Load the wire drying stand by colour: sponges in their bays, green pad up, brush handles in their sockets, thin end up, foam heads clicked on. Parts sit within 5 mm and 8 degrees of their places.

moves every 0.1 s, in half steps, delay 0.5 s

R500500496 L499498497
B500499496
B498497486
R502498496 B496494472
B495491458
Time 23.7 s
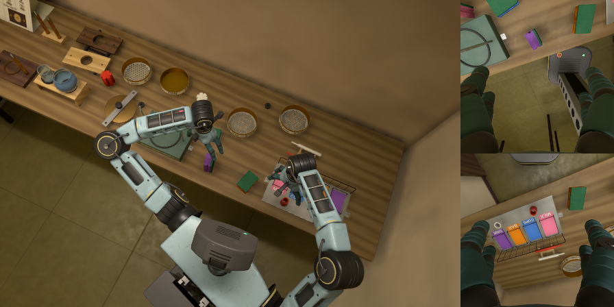C568 R562796336500600500428500570112t519434631i519566631m481566631r481434631e576727261 L489798377500600500572500430112t519566631i519434631m481434631r481566631e417761358

B494488447
B492486438
B491484431
B491483427
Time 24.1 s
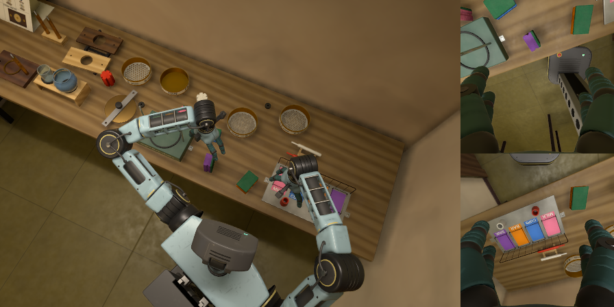C568 R564796333500600499430500572112t519434631i519566631m481566631r481434631e576727259 L492798377500600499570499428112t519566631i519434631m481434631r481566631e419761359

B491483426
B491484427
B491485432
B492487439
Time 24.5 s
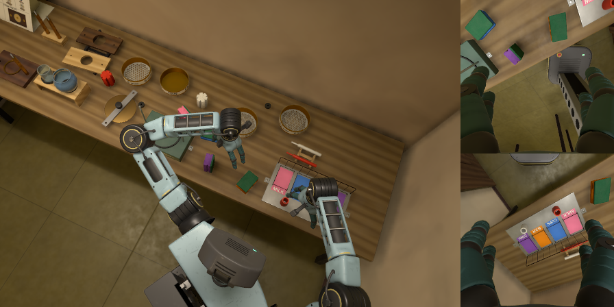C568 R578796314500600500443500582112t519434631i519566631m481566631r481434631e577727242 L514798370500600500557500418112t519566631i519434631m481434631r481566631e436761364

B493489449
B495491461
L498500499 B497494474
B499497488
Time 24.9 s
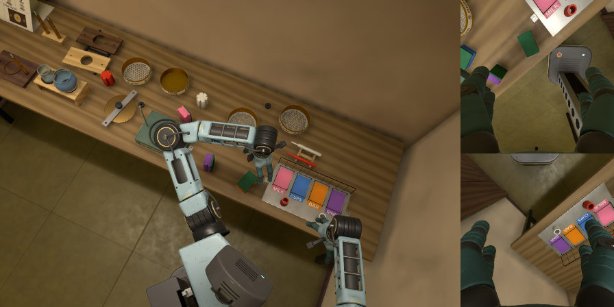C568 R590796287500600500463500593112t519434631i519566631m481566631r481434631e573727216 L539797354500600500538500407112t519566631i519434631m481434631r481566631e463761366

hold
hold
hold
hold
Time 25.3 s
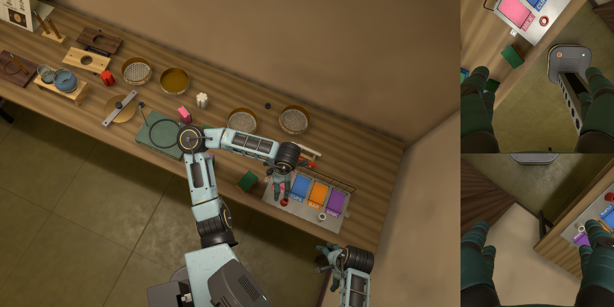C568 R594796268500600500476500597112t519434631i519566631m481566631r481434631e567727199 L553797342500600500524500403112t519566631i519434631m481434631r481566631e481761364

hold
hold
hold
hold
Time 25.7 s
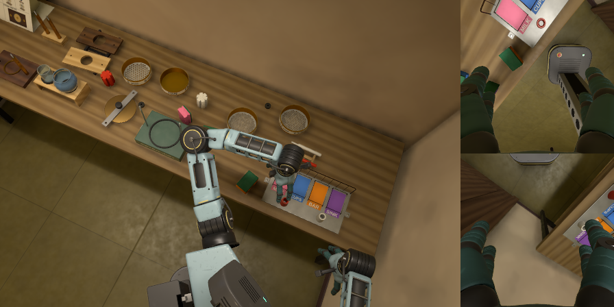C568 R594796267500600500477500597112t519434631i519566631m481566631r481434631e566727196 L555798341500600500523500403112t519566631i519434631m481434631r481566631e484761363

L487508505500502504500t500490500i500510500m500510500r500490500e492500498
L474520514500506509500t500488500i500512500m500512500r500488500e483496494
L456536528501510516500t500489500i500511500m500511500r500489500e465486486
L439550542501512522500t500489500i500511500m500511500r500489500e456480480
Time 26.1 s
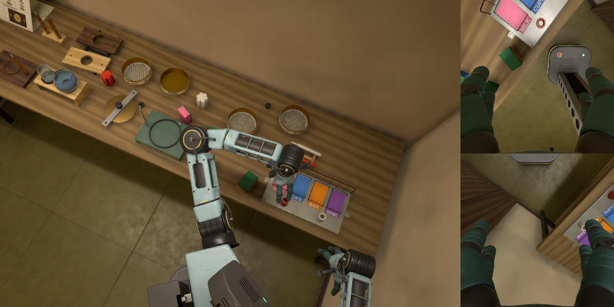C568 R594796266500600500477500597112t519434631i519566631m481566631r481434631e566727196 L555797341500600500523500403112t519566631i519434631m481434631r481566631e484761363

L425562553500514529500t500489500i500511500m500511500r500489500e452476475
L415568560500516533500t500499500i500501500m500501500r500499500
L410574562500518533500t500492500i500514500m500514500r500486500
L407576563501520536500t500496500i500504500m500504500r500496500
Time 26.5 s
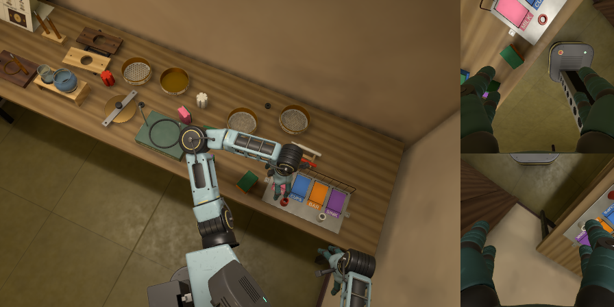C568 R594796266500600500477500597112t519434631i519566631m481566631r481434631e566727196 L553800343497600500521500402097t519556631i519443631m481443631r481557631e483761363

L407578563501520536500t500496499
L409578564501520536500t500494499i500509499m500509499r500491499
L410578562502520534500t500501500i500500499m500500499r500500499
L410578562502520534500
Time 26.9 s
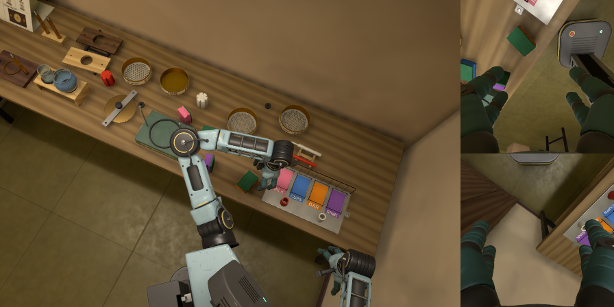C568 R594796266500600500477500597112t519434631i519566631m481566631r481434631e566727196 L540810352481598500513502401080t519548631i519451632m481451632r481549632e475757359

L412580561502520534500t500503500i500496500m500496500r500504500
L413578559502520534500
L419576555503518532500
L428570550503516528500
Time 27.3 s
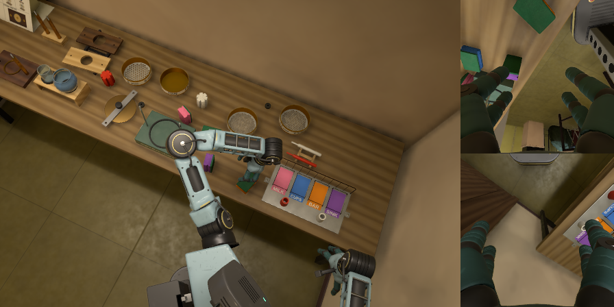C568 R594796266500600500477500597112t519434631i519566631m481566631r481434631e566727196 L525823362463593502501503400064t519540631i519460631m481460631r481540631e471754356

L435568545502514525500
L443566537502514521500
L456558528501510516500
L472546518502508510500
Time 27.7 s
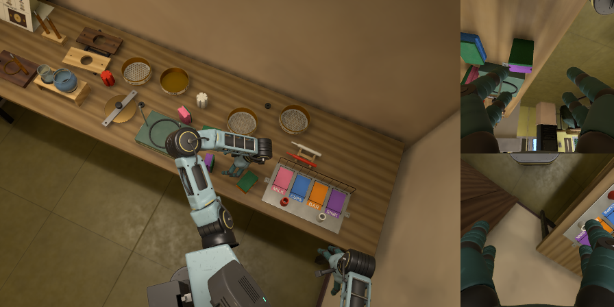C568 R594796266500600500477500597112t519434631i519566631m481566631r481434631e566727196 L510836373446584507490502401070t519543631i519457631m481457631r481543631e473753357

L485530508
hold
hold
hold
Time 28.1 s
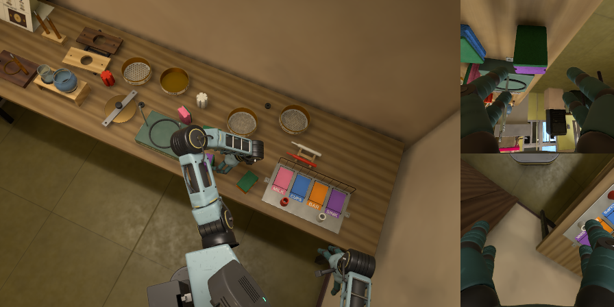C568 R594796266500600500477500597112t519434631i519566631m481566631r481434631e566727196 L500848380436576512482500402070t519543631i519457631m481457631r481543631e477756360

hold
hold
hold
L497496497
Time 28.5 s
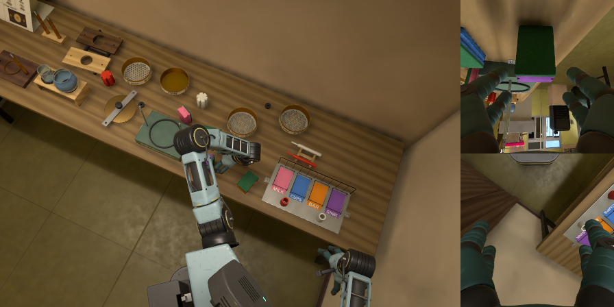C568 R594796266500600500477500597112t519434631i519566631m481566631r481434631e566727196 L497853382433573514480500402070t519543631i519457631m481457631r481543631e480759362

hold
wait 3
L500514500499502502500
L502532501501504503500
L502552501501506503500
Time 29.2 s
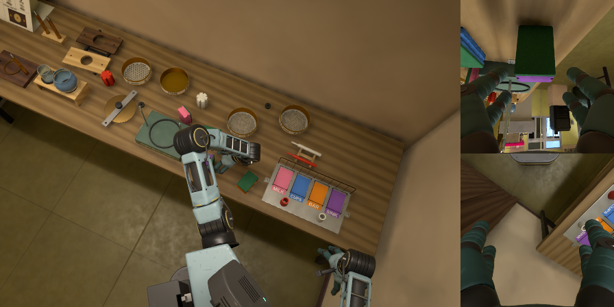C568 R594796266500600500477500597112t519434631i519566631m481566631r481434631e566727196 L497853382434574514480500402070t519543631i519457631m481457631r481543631e480759361

L502564501t500495500i500505500m500505500r500495500
L500560500
L499550497t500499500i500501500m500501500r500499500
L497530497t500496500i500506500m500506500r500494500
L499514497t500499500i500501500m500501500r500499500
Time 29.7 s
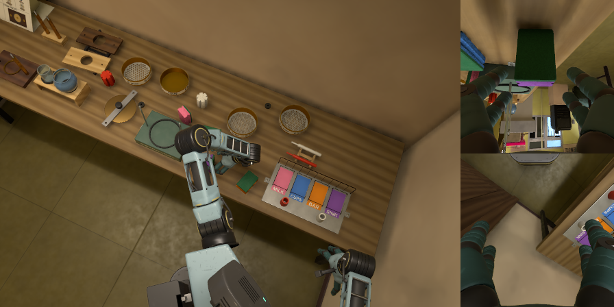C568 R594796266500600500477500597112t519434631i519566631m481566631r481434631e566727196 L497856382433573515479500402070t519543631i519457631m481457631r481543631e480761362

L499504497t500496500i500506500m500506500r500494500
Lt500495500
Lt500495500i500505500m500505500r500495500
Lt500495500i500505500m500505500r500495500
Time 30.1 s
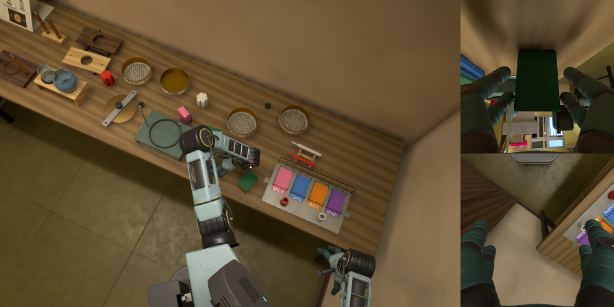C568 R594796267500600500477500597112t519434631i519566631m481566631r481434631e566727196 L497865383433572516477500403063t519540631i519460631m481460631r481540631e483768365

Lt500496500m500505500r500495500
Lt500499500m500502500r500498500
Lt500496500i500507499m500509499r500492499
L498496499t500499500i500502500m500502500r500497500
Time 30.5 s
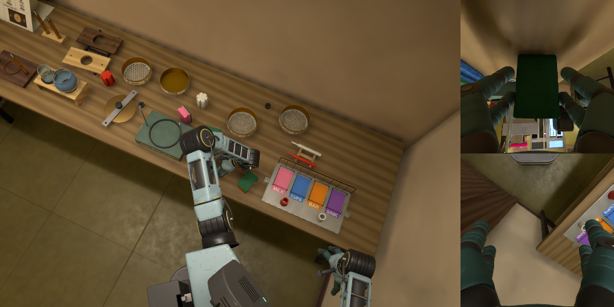C568 R594796266500600500477500597112t519434631i519566631m481566631r481434631e566727196 L497867383433573516477500403053t519535631i519466631m481464631r481536631e483770366

L498480499t500495500i500507499m500508499r500492499
L499460497t500501500i500498500m500504500r500496500
L499440497i500497500
L499434497m500505499r500496499
L499448497r500495499
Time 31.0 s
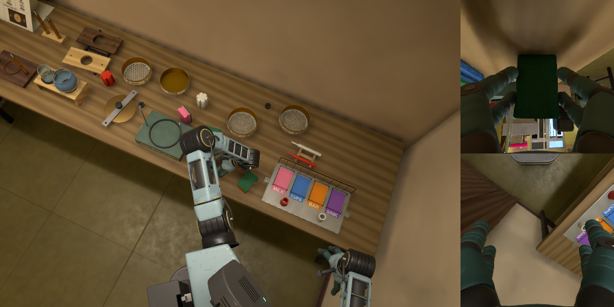C568 R594796266500600500477500597112t519434631i519566631m481566631r481434631e566727196 L497867383433573516477500403044t519530631i519470631m481466631r481534631e483770365

Lm500506499
Lm500506499r500494499
L498496499
Lm500506499r500494499
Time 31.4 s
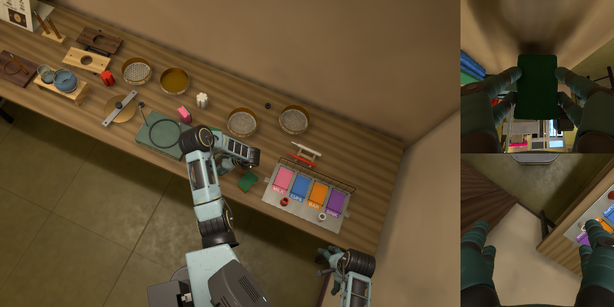C568 R594796267500600500477500597112t519434631i519566631m481566631r481434631e566727196 L497862383433573516477500403041t519529631i519472631m481467632r481533632e482766364

Lm500506499r500493499
Lm500507499
L499490497
L499474497
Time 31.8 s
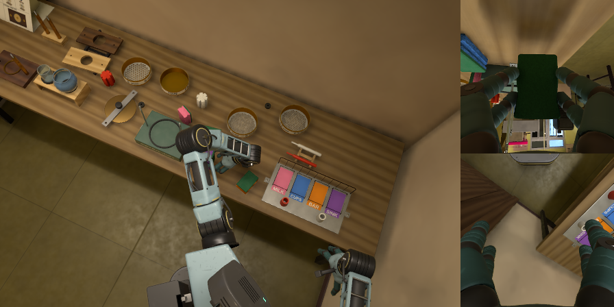C568 R594796266500600500477500597112t519434631i519566631m481566631r481434631e566727196 L497855382433573516477500403043t519530631i519470631m481468631r481532631e481761363

L509452495503498495500r500493499
L526432488505492489500e476468480
L549424481508486482500
L573428472512482475500m500507499
L590444467514478469500
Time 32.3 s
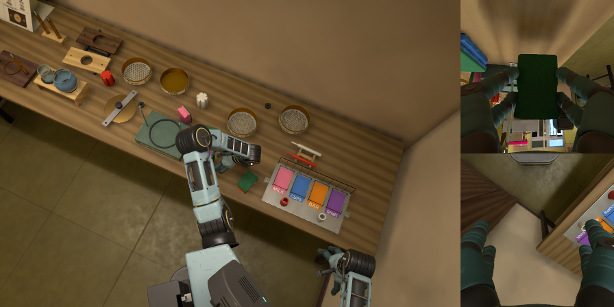C568 R594796266500600500477500597112t519434631i519566631m481566631r481434631e566727196 L497855383433573516477500403043t519530631i519470631m481469631r481531631e481761363

L602460466516476466500
L605472463517474464500
L607480464517474464500
L606486461517474464500
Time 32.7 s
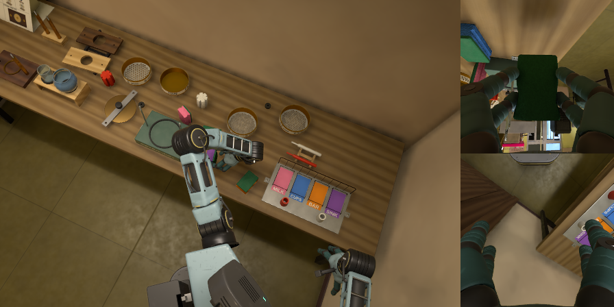C568 R594796266500600500477500597112t519434631i519566631m481566631r481434631e566727196 L501846381436576516480504402044t519530631i519470631m481469631r481530631e478756360

L608492462517474464500m500507499
L608498462517474464500m500507499r500493499
L607500464518474462500m500506500
L608504462518474462500m500506500
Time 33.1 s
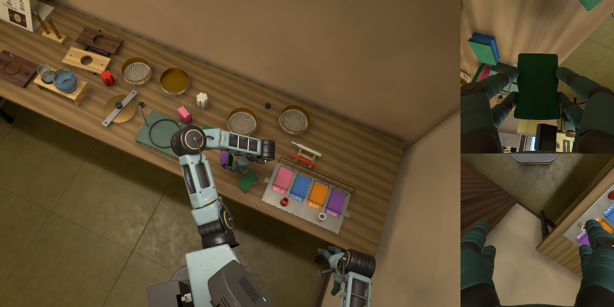C568 R594796266500600500477500597112t519434631i519566631m481566631r481434631e566727196 L517838376449585516494515401044t519530631i519470631m481470631r481530631e477757360

L608504462518474462500
L608506462518474462500
L608506462518474462500m500506499
L608506462518474462500e578610494
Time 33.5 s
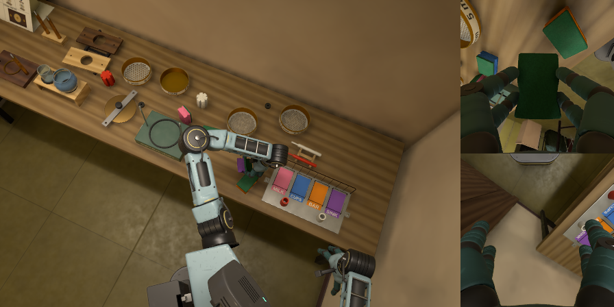C568 R594796266500600500477500597112t519434631i519566631m481566631r481434631e566727196 L536837371464592518513524404044t519530631i519470631m481470631r481530631e481766364

L609506460518474462500
L610504458518474462500e586576480
L610504458518476462500e588558477
L610506458518476462500m500506498e586540476
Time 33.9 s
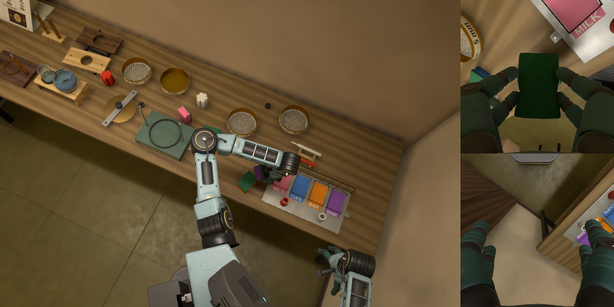C568 R594796266500600500477500597112t519434631i519566631m481566631r481434631e566727196 L552837366479595523529528409044t519530631i519470631m481470632r481530631e490782368

L609508460519476463500r500494500e587526474
L609510460519476463500e586518472
L609510460519476463500e587506470
L610514458518476462500m500505499e586496467
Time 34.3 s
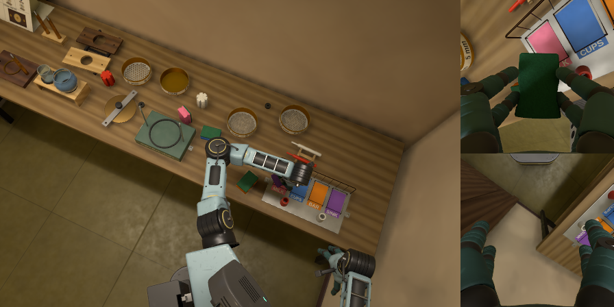C568 R594796267500600500477500597112t519434631i519566631m481566631r481434631e566727196 L572838360496595531551529419044t519530631i519470631m481470632r481530631e503798366

L610516458518476462500e588488463
L609522460518476462500e587482459
L604524462518476462500r500494498e585482454
L597530466517478464500e581484449
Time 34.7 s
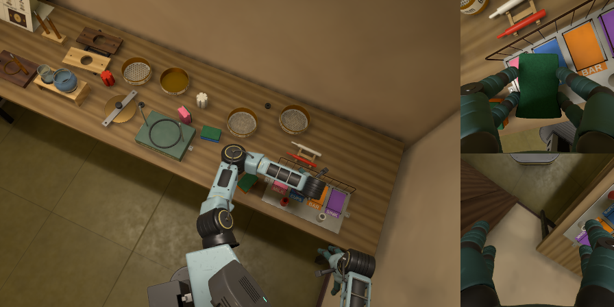C568 R594796266500600500477500597112t519434631i519566631m481566631r481434631e566727196 L590840354509591541567525430044t519530631i519470631m481471631r481530632e517804362

L590536467515480467500e576486445
L580546471515484472500e572490441
L569556475514486475500m500505499r500494499e561500440
L551560480509490480500e549506446
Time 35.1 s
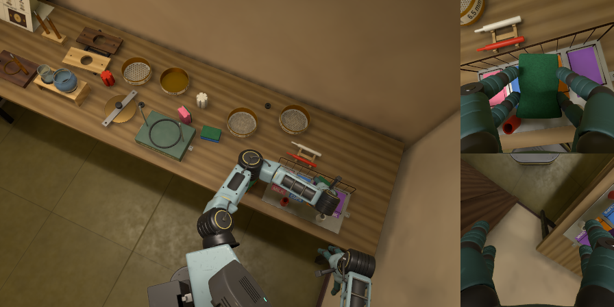C568 R594796266500600500477500597112t519434631i519566631m481566631r481434631e566727196 L609842349520583552580516443044t519530631i519470631m481470631r481530632e531803357

L530556487e530506463
L512542492
hold
L499510497
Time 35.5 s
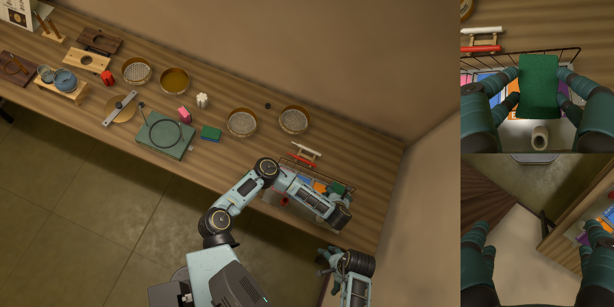C568 R594796266500600500477500597112t519434631i519566631m481566631r481434631e566727196 L625848344527574562589506455044t519530631i519470631m481470631r481530631e544800348

hold
Lm500505500
hold
L498500499
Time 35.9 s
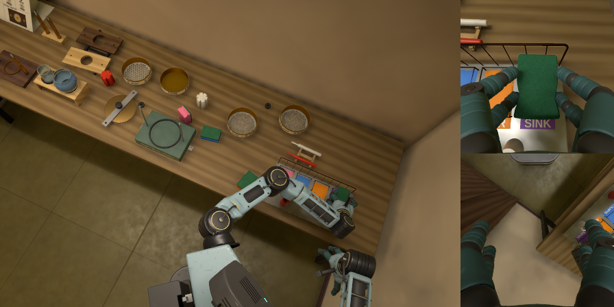C568 R594796266500600500477500597112t519434631i519566631m481566631r481434631e566727196 L631857342529569567591500459044t519530631i519470631m481470631r481530631e550801341

L500508500502498501500
L499520502m500506499
L499530502503498499500r500495499
L499536502
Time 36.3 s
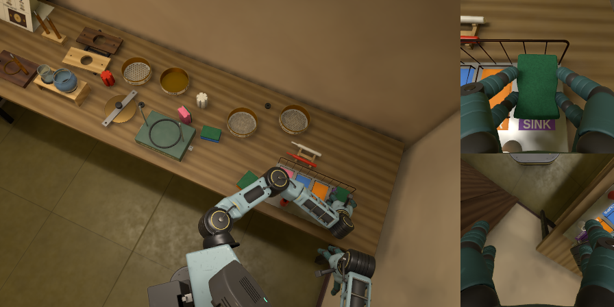C568 R594796266500600500477500597112t519434631i519566631m481566631r481434631e566727196 L632859342530569566591500459044t519530631i519470631m481470631r481530631e550801341

L498534499
L499530497t500506500i500494500m500500499r500501500e506506487
Lt500510500i500490500m500495499r500506500
L499508497m500494499r500507500
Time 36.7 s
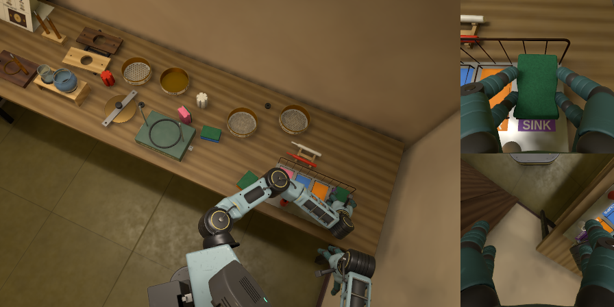C568 R594796266500600500477500597112t519434631i519566631m481566631r481434631e566727196 L632860342529568567591501459044t519530631i519470631m481469631r481530631e551802340

Lm500495500r500507500
Lm500496500
hold
L498498499r500501500
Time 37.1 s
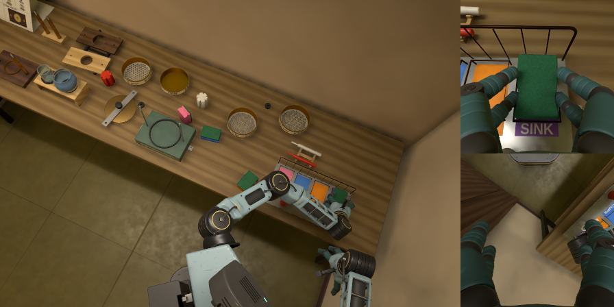C568 R594796266500600500477500597112t519434631i519566631m481566631r481434631e566727196 L632866342529568568592500460046t519531631i519469631m481469631r481531631e551804339

hold
hold
L498480499
L494462499497500501500
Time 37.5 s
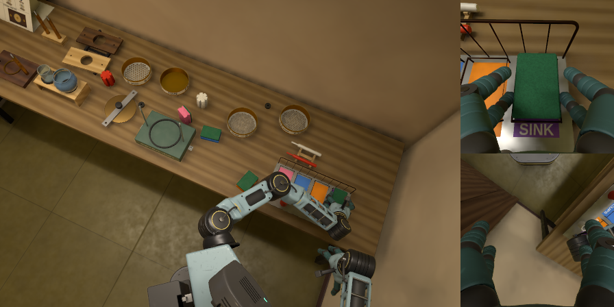C568 R594796266500600500477500597112t519434631i519566631m481566631r481434631e566727196 L632867342529568568592500460063t519540631i519461631m481462631r481538631e551804338

L479436503495502502500
L459422507491504505500
L429418516487506509500
L403426523481506513500t500503500i500496500m500496500r500504500
L384442528477508516500
L373456531475510517500i500497500r500503500
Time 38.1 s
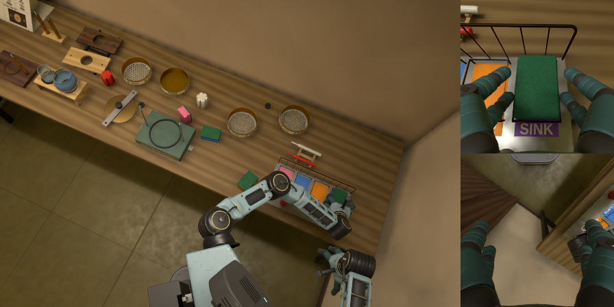C568 R594796266500600500477500597112t519434631i519566631m481566631r481434631e566727196 L632865342529568567592500460063t519540631i519461631m481461631r481539631e551803339

L367470531474510519500
L364480532474510519500
L364488532473510520500
L365492530473510520500
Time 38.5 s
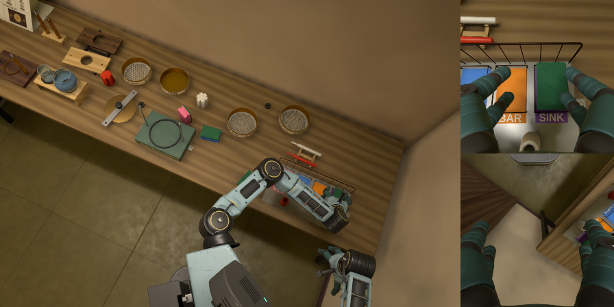C568 R594796266500600500477500597112t519434631i519566631m481566631r481434631e566727196 L622853344529574561590501457064t519540631i519460631m481460631r481540631e543797350

L363496529473510520500
L362500531473510520500
L362504531471510520500
L364504532471512520500
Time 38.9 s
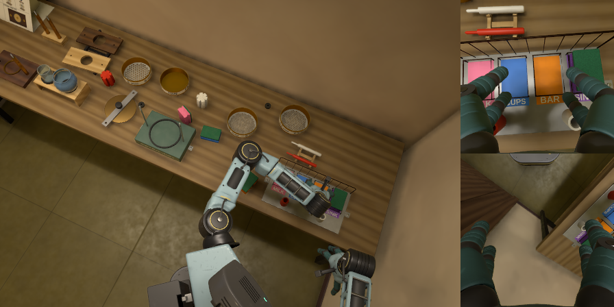C568 R594796267500600500477500597112t519434631i519566631m481566631r481434631e566727196 L601848349525584548587502451069t519543631i519457631m481457631r481543631e523792363

L365506530471512520500
L367510531472510518500e375468466
L373514527474510519500
L383516525475508515500
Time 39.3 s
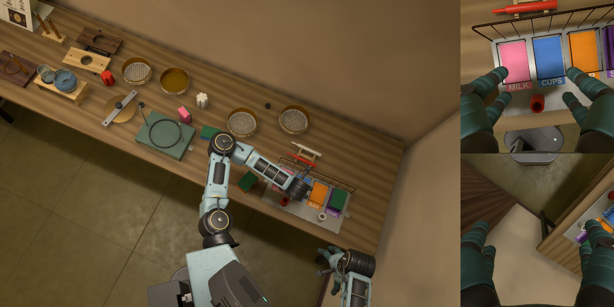C568 R594796266500600500477500597112t519434631i519566631m481566631r481434631e566727196 L579847354518592533584503445069t519543631i519457631m481457631r481543631e500786368

L395524522478508514500
L408530521481508513500
L433536515486506511500
L458534509
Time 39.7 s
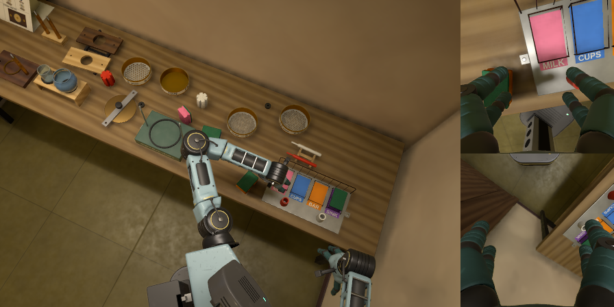C568 R594796266500600500477500597112t519434631i519566631m481566631r481434631e566727196 L557848359510598517579502439069t519543631i519457631m481457631r481543631e478780365

L479526503
hold
hold
hold
